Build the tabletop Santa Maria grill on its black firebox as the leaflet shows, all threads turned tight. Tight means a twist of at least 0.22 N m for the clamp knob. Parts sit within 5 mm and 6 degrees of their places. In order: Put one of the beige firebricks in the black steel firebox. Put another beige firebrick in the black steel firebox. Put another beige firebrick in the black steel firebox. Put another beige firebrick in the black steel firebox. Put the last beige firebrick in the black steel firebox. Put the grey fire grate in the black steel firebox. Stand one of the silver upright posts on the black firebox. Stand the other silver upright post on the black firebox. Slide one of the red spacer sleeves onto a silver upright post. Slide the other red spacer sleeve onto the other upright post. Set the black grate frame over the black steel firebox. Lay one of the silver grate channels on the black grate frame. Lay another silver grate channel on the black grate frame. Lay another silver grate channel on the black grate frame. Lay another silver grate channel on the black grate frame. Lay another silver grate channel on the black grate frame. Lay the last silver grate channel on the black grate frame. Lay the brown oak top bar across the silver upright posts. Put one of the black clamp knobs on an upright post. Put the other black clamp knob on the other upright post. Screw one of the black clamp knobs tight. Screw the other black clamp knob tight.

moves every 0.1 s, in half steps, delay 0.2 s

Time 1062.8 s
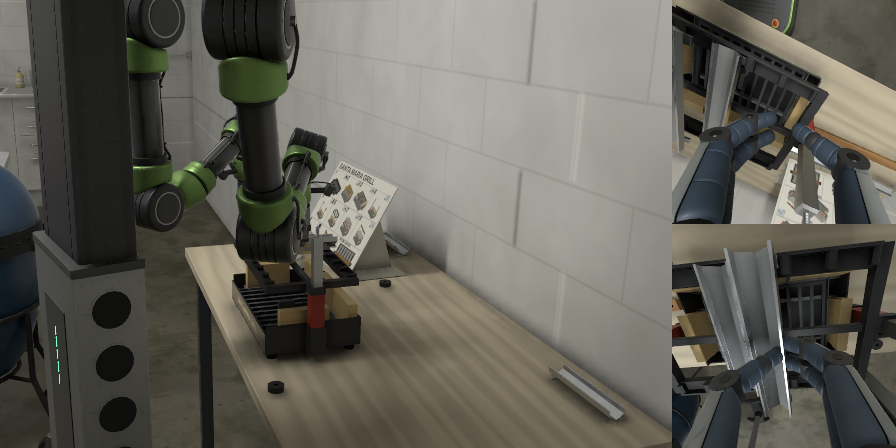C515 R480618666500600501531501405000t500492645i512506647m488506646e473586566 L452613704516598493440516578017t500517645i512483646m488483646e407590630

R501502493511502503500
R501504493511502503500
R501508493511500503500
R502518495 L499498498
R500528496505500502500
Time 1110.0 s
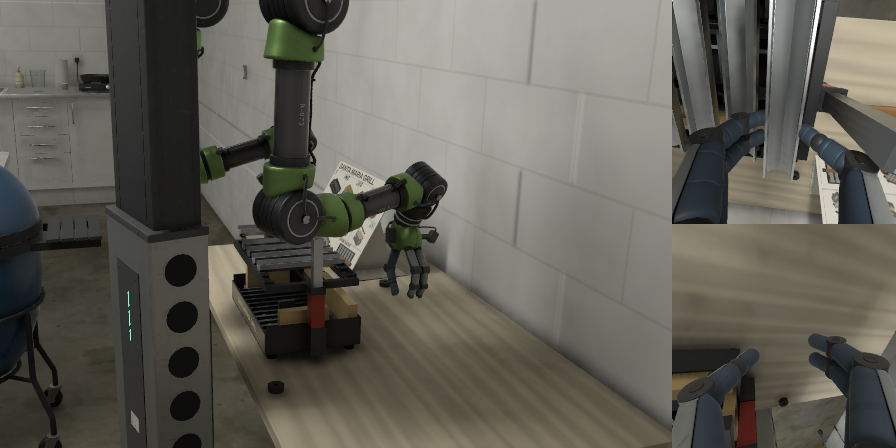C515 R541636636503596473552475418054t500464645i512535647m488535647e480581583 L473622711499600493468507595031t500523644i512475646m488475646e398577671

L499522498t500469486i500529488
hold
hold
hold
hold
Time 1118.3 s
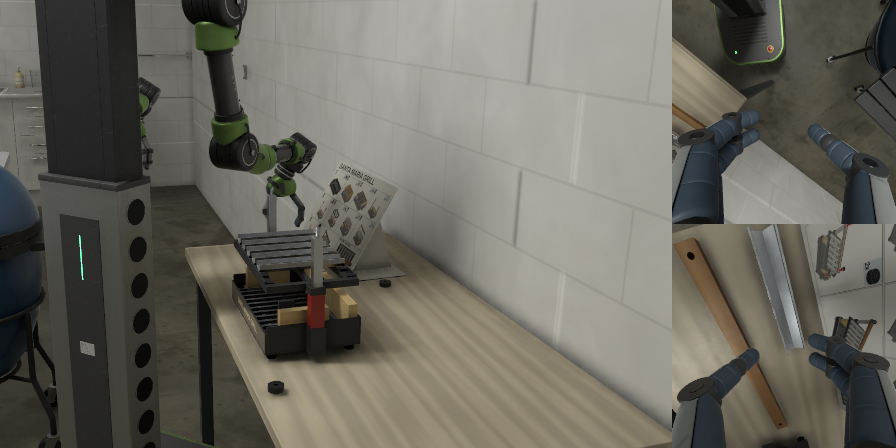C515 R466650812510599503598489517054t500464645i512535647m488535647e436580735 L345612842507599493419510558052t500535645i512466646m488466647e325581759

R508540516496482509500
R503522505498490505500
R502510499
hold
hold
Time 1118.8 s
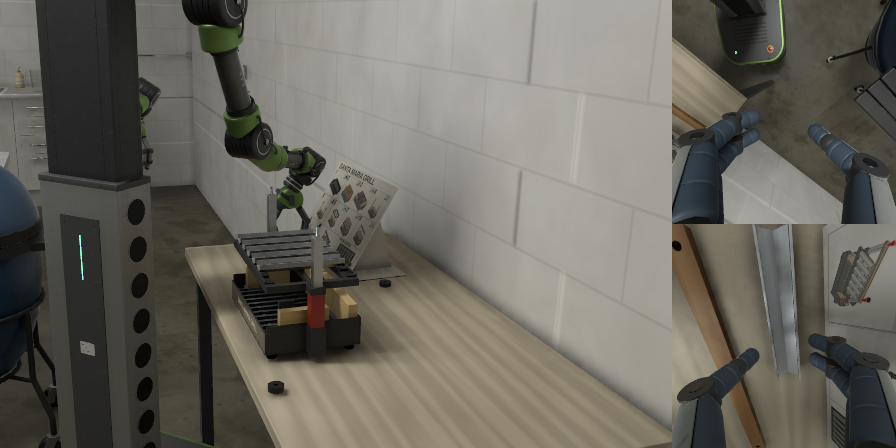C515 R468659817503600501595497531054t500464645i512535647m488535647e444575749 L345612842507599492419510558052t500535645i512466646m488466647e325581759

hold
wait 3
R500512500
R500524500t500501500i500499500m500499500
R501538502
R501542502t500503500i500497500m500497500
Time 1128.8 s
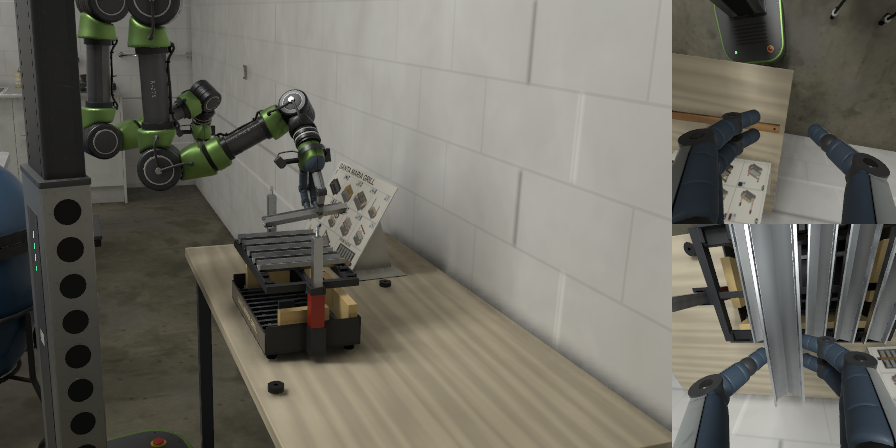C515 R493601673511599492468511594031t500476644i512524647m488524646e402581686 L403612835501599490466510593052t500535645i512466646m488466647e341581778

B547489459
B539491466
B529493474
B518496483
B508499492
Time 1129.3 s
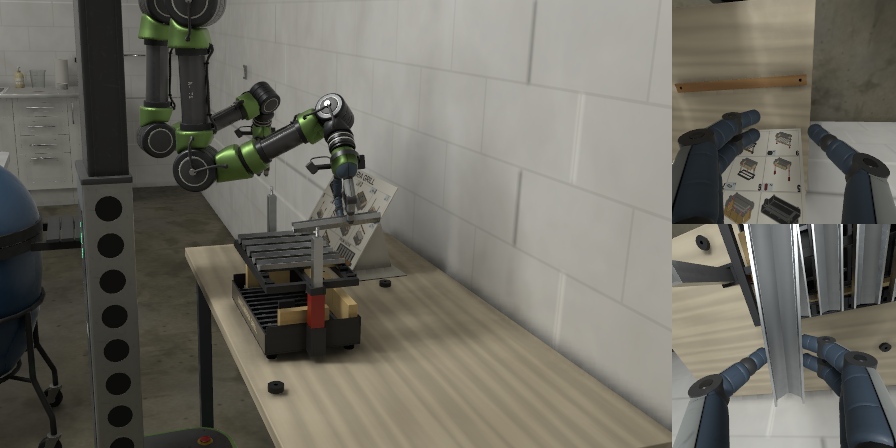C515 R510602659509599490483511598031t500476644i512524647m488524646e421581686 L447612833499599490481510598052t500535645i512466646m488466647e375581786

hold
hold
hold
hold
hold
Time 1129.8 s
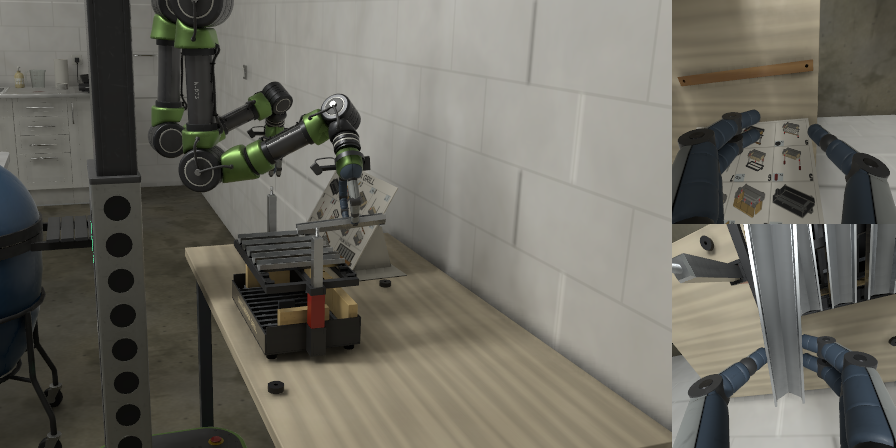C515 R512601655509599490486511598031t500476644i512524647m488524646e424581686 L454612831499599490484510598052t500535645i512466646m488466647e382581787

hold
hold
hold
hold
hold
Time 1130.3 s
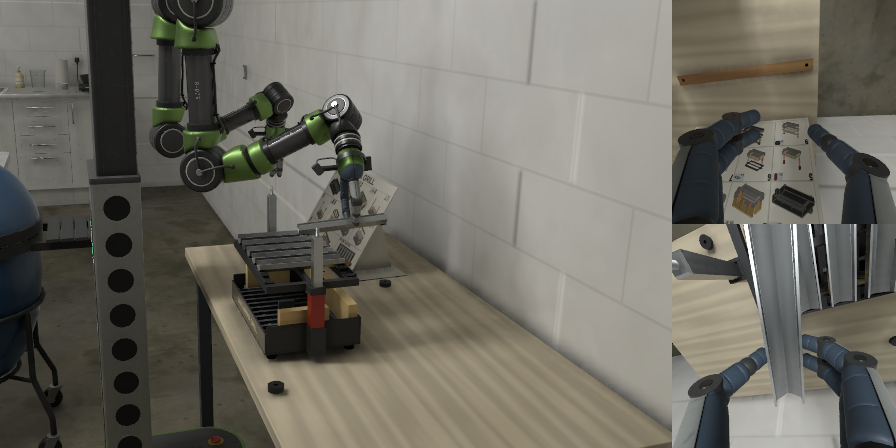C515 R513602656509599490486511598031t500476644i512524647m488524646e425581686 L455612832499599490484510598052t500535645i512466646m488466647e382581787

hold
hold
R494502496504498503500 L499500498500508500500
R482508491510494506500 L498502496502516499500
R460520478517490511500 L497508490502530499500
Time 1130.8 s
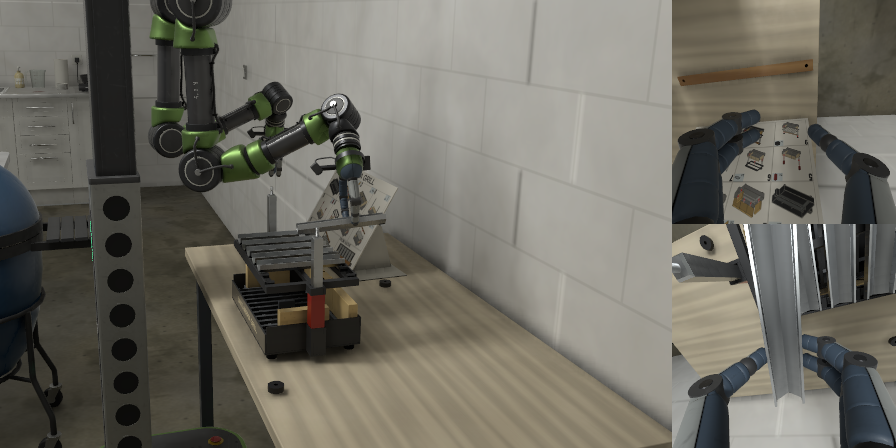C515 R512602656509599490486511598031t500476644i512524647m488524646e425581686 L455612832499599490484510598052t500535645i512466646m488466647e382581787

R438534467521486514500 L498516483504540498500
R422548457519482515500 L500526473504548498500
R416558455515480512500 L501536466504552498500
R427558463511480508500 L500544457503554496500
R443554473507484505500 L499552451503554496500
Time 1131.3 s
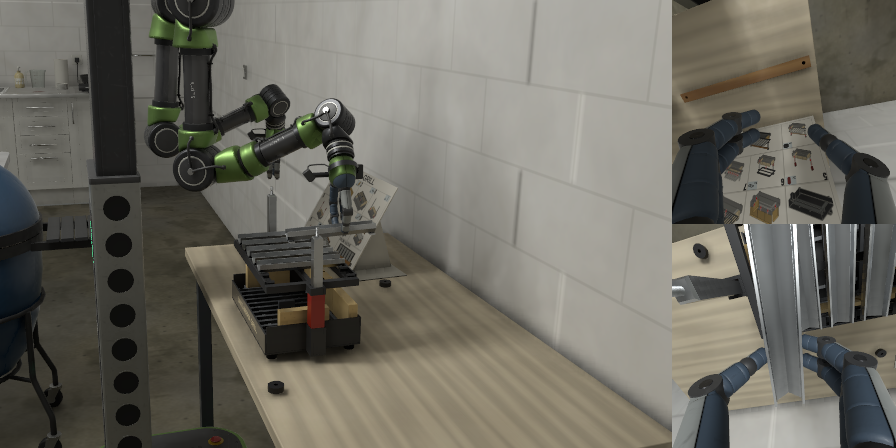C515 R505606652503600500479500598031t500476644i512524647m488524646e421581687 L455614829498600492503509600052t500535645i512466646m488466647e378581786

R465542484504488503500 L498560443503554496500
R480530492501492502500 L497566437501554497500
R491516496 L495574428501554497500
L492580423501554497500
L489586418501554497500
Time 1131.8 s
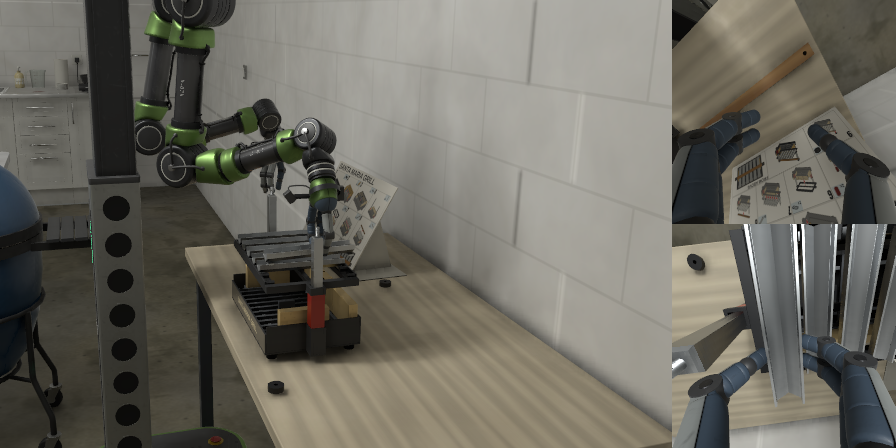C515 R495616646499600506469494595031t500476644i512524647m488524646e412580691 L455624820497600495538506592052t500535645i512466646m488466647e368579784

L487588417501554497500
L485590418499554498500
L487588421499554498500
R498498501 L486588429499554498500
L487584435500552496500
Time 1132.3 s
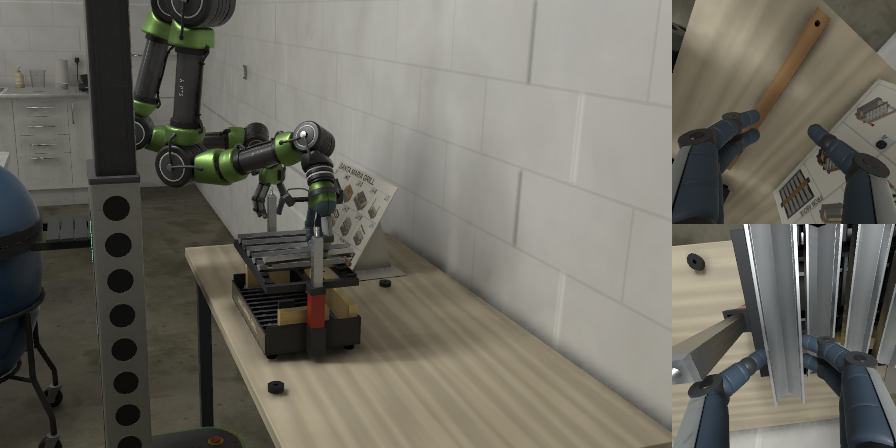C515 R494617646498600505469494595031t500476644i512524647m488524646e412580691 L454640805496600497568505573052t500535645i512466646m488466647e358576788

L489580447500550496500
L490570458500546496500
L493556472500536496500
L494540485499526498500
L496524493499516498500
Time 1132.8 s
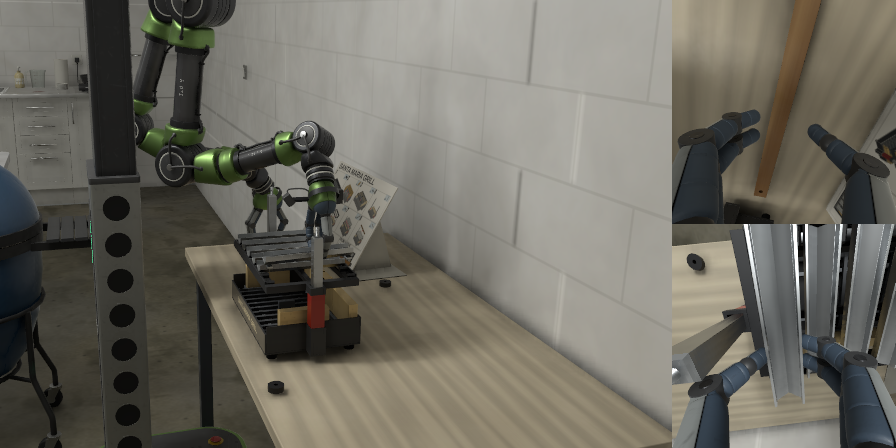C515 R494617646498600505469494595031t500476644i512524647m488524646e412580691 L452656793497600499589504546052t500535645i512466646m488466647e356575793

hold
hold
L498500501
hold
hold
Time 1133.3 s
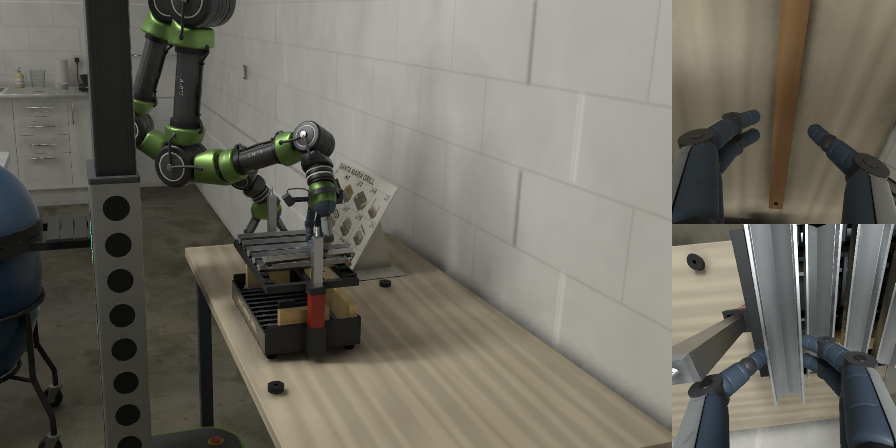C515 R494617646498600505469494595031t500476644i512524647m488524646e411580691 L451661791498600499594503535052t500535645i512466646m488466647e356575794

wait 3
L498500501
hold
hold
R499500498500500504500t500529488i500470487m500472489
R499504498498500505500
R501510497499500507500
R500518500498500505500
R500528500
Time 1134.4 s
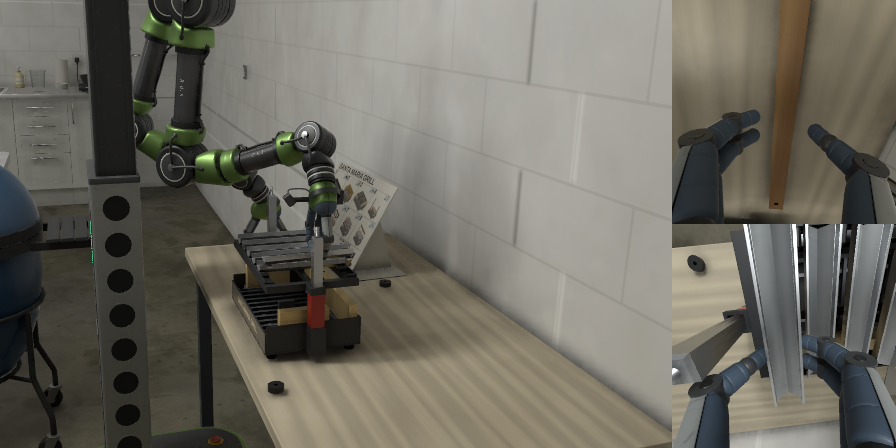C515 R494618646497600505469494595031t500476645i512524646m488524646e412580691 L451662791498600499594503535052t500535645i512466646m488466647e355575794

R498536501t500529488i500472488m500474489
R498538501
R498534501
R498528501
R497522499
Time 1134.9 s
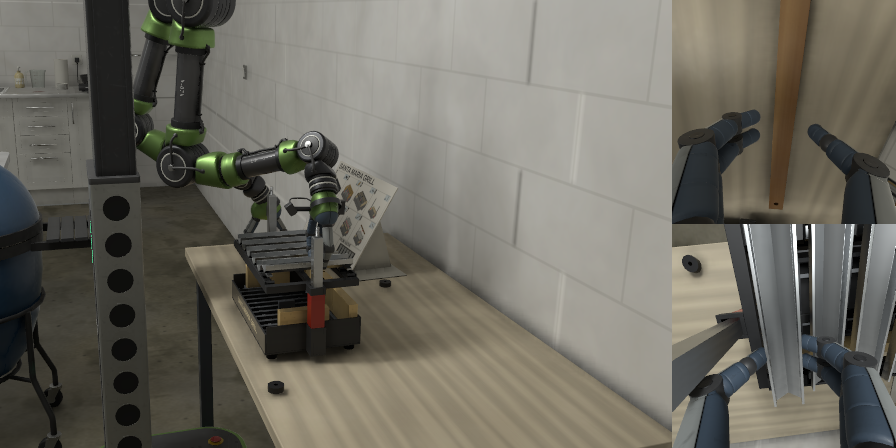C515 R494624646495600505469494595031t500475645i512524646m488524646e412580691 L451662791498600499594503535052t500535645i512466646m488466647e355575794

R497514499
hold
hold
hold
hold
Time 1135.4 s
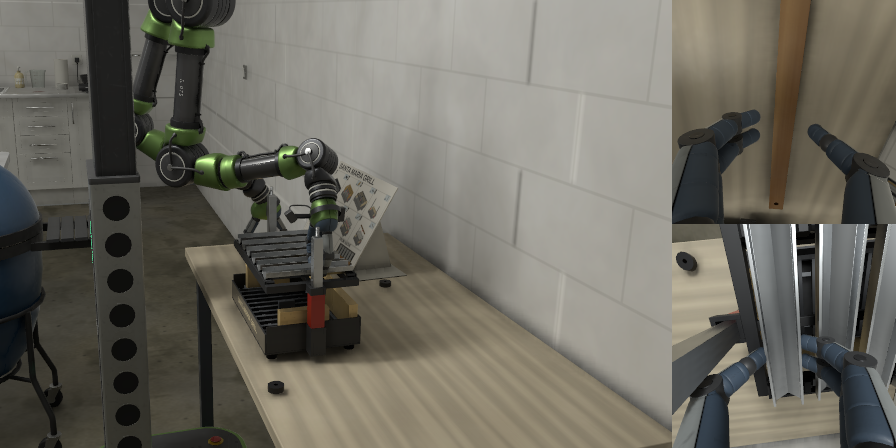C515 R494627646495600505469494595031t500475645i512523646m488523645e412580691 L451662791498600499594503535052t500535645i512466646m488466647e355575794

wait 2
L502508499
L503518496t500499500i500501500m500501500
L503528496
L500534496502498499500t500496500i500504500m500504500
L501538497t500491498i500506499m500506499
L499540498t500497500i500503500m500503500
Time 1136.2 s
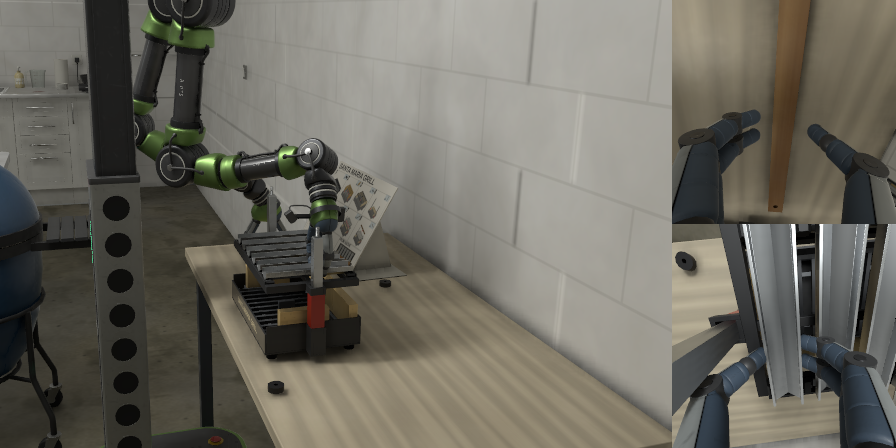C515 R494627646495600505469494595031t500475645i512523646m488523645e412580691 L451664791498600499594503535051t500535645i512467646m488466647e357575794

L500536500500500500500t500495499i500504499m500504499
Rt500531486m500475490 L500530500t500485496i500512497m500512497
Lt500496500i500503500m500503500
Lt500505502i500497502m500498502
Lt500509503m500495502
